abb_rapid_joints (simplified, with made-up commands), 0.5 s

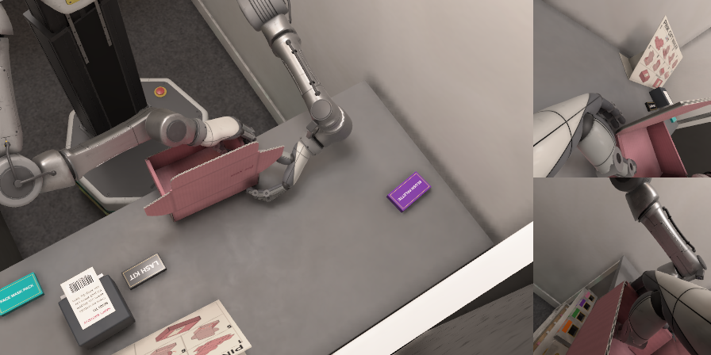R joints 38 40 -81 112 6 -35 29, 510 4 878, 31 11 -94, 30 93 21, 28, tips 16 31 132, 24 74 134, 7 75 134, -11 77 131. L joints 40 11 -21 59 88 -81 21, 602 -33 918, -73 -64 -23, -67 61 43, 64, tips 12 -10 134, 25 -90 135, 7 -91 135, -12 -91 131. Torso joints 853. Base. Camera 951 -451 2170, -23 32 -92, 73 68 5
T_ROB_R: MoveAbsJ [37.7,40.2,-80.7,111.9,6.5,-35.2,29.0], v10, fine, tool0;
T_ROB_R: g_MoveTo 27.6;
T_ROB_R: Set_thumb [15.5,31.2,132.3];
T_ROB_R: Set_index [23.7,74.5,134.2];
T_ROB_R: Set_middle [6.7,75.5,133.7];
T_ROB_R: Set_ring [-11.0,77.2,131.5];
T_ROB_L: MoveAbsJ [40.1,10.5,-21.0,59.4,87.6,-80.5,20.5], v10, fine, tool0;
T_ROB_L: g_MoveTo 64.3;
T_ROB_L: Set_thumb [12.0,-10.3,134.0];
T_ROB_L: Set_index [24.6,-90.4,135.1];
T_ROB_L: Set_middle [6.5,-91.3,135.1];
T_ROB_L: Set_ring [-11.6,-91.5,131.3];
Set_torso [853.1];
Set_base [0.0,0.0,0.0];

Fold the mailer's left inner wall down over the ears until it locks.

T_ROB_R: MoveAbsJ [37.8,39.9,-80.6,111.2,6.7,-34.7,28.9], v10, fine, tool0;
T_ROB_R: g_MoveTo 30.0;
T_ROB_R: Set_thumb [14.7,28.0,134.1];
T_ROB_R: Set_index [24.8,72.7,135.9];
T_ROB_R: Set_middle [6.7,72.9,135.5];
T_ROB_R: Set_ring [-10.9,70.7,131.5];
T_ROB_L: MoveAbsJ [39.9,10.3,-20.7,58.7,87.7,-80.1,19.2], v10, fine, tool0;
T_ROB_L: g_MoveTo 49.4;
T_ROB_L: Set_thumb [13.9,-23.0,133.8];
T_ROB_L: Set_index [24.6,-90.6,135.1];
T_ROB_L: Set_middle [6.4,-91.2,135.1];
T_ROB_L: Set_ring [-11.7,-91.5,131.2];
Set_base [0.0,0.1,0.0];
